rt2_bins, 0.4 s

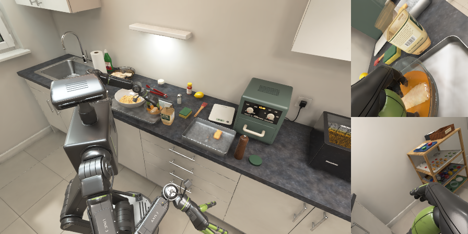R 487 -419 110, 90 -4 -43, -4 -100 0, 96, tips 15 -12 123, 21 106 124, 4 106 126, -13 107 121, -27 101 104. L 355 470 32, 12 18 -98, -87 49 -2, 35, tips 15 -12 125, 15 -81 125, 6 -43 74, -10 -40 66, -21 -39 59. Base. Camera 231 -704 911, 19 75 -63, 97 -24 1

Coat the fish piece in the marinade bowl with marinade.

0 128 128 128 128 128 128 0 128 128 128 128 128 128 128 128 128 128 128 128 128 128 128 130 132 148 128 128 128 162 128 128 128 128 128 128 128 128 128 128 128 128 128 128 128 128 128 128
